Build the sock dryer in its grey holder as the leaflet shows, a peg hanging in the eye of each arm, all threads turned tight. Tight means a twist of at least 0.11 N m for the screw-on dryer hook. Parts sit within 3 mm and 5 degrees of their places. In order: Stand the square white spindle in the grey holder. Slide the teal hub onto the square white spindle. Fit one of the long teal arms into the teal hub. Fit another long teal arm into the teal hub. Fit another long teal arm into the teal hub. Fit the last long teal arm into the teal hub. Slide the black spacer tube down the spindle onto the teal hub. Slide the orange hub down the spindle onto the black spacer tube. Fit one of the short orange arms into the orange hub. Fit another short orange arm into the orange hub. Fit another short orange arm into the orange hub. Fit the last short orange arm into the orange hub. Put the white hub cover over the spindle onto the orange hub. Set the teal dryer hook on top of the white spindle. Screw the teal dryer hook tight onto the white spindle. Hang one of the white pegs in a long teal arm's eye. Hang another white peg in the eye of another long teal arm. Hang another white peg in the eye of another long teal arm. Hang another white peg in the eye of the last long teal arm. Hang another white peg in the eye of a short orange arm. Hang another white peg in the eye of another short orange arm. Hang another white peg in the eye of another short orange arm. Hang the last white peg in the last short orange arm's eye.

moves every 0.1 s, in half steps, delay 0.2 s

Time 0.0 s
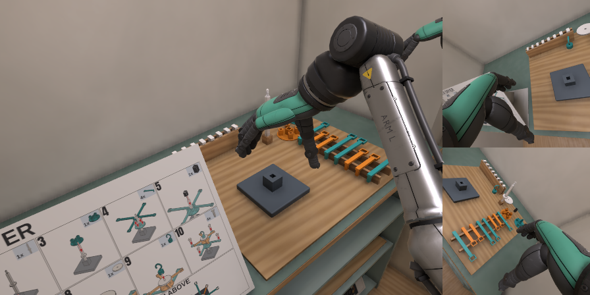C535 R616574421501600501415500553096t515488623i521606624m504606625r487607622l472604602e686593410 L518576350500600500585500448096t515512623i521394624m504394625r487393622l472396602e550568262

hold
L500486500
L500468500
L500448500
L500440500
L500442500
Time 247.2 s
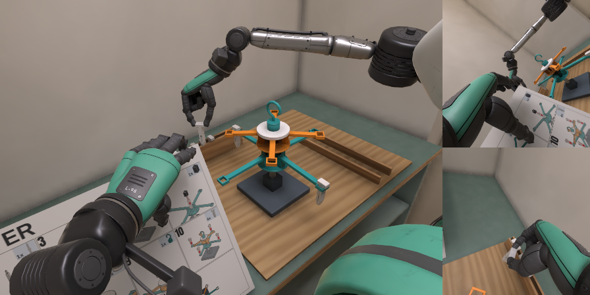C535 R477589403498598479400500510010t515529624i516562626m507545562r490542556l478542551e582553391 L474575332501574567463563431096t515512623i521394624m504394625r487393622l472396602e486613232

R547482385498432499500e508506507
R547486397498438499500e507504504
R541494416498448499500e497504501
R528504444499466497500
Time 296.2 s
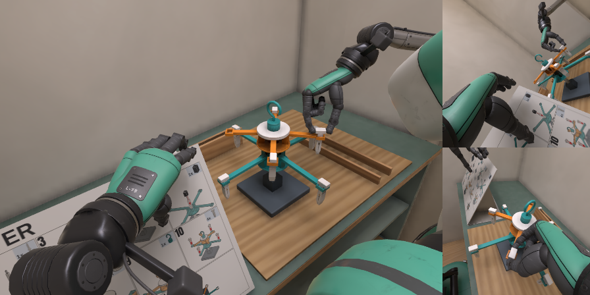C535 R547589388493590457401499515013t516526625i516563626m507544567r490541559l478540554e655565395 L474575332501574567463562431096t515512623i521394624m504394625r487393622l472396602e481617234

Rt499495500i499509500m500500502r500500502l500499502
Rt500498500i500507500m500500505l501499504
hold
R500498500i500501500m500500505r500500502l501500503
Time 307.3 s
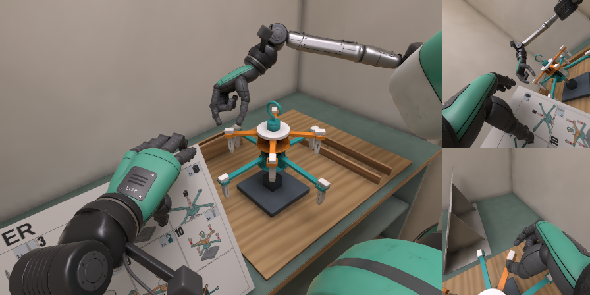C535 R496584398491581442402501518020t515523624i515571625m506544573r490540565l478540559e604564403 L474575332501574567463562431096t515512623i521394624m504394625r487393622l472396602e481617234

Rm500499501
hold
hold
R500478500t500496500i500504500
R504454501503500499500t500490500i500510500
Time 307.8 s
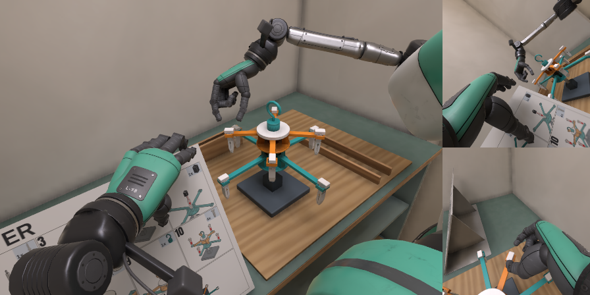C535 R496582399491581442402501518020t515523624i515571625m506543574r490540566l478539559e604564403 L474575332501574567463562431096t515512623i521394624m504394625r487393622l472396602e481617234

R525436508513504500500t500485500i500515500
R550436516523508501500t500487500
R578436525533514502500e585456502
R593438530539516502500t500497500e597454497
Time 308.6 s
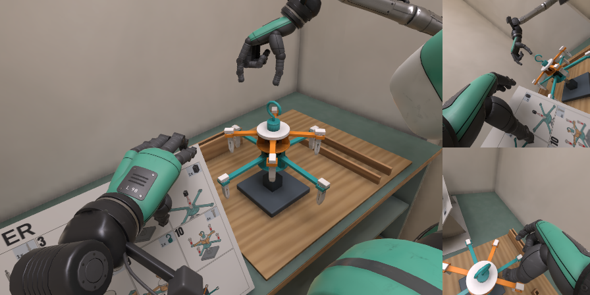C535 R520562408484596476405492531044t515506625i515586625m506543574r490540566l478539559e627551401 L474575332501574567463563431096t515512623i521394624m504394625r487393622l472396602e481617234

R592468529539516496500
R574474525533512496500
R543490516518506497500
R518504508507502498500
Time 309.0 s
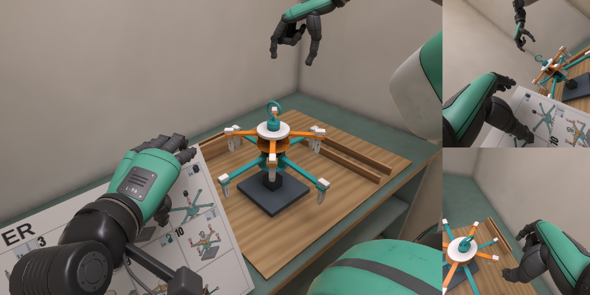C535 R538554415484599505409483539043t515507625i515586625m506543574r490540566l478539559e642549397 L474575332501574567463563431096t515512623i521394624m504394625r487393622l472396602e481617234

R504510501
hold
hold
R500500500
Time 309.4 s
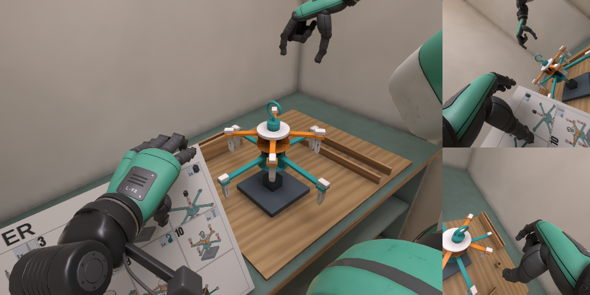C535 R540555416485599508410483539043t515507625i515586625m506543574r490540566l478539559e645550397 L474575332501574567463562431096t515512623i521394624m504394625r487393622l472396602e481617234

R500500500
hold
hold
hold
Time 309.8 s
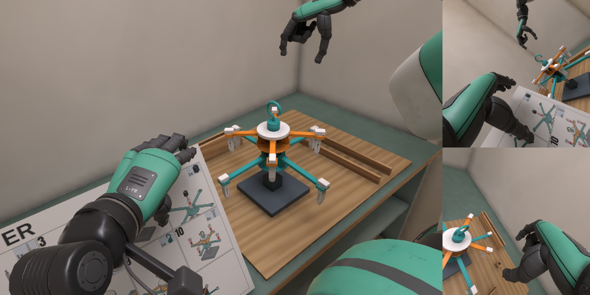C535 R541555416485599508409483539043t515507625i515586625m506543574r490540566l478539559e645550397 L474575332501574567463562431096t515512623i521394624m504394625r487393622l472396602e481617234

hold
hold
hold
hold
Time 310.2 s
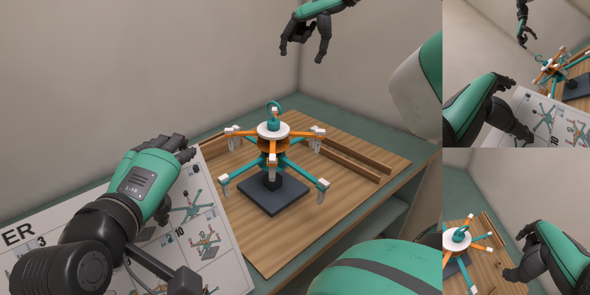C535 R541555416485599508409483539043t515507625i515586625m506543574r490540566l478539559e645550397 L474575332501574567463562431096t515512623i521394624m504394625r487393622l472396602e481617234

done
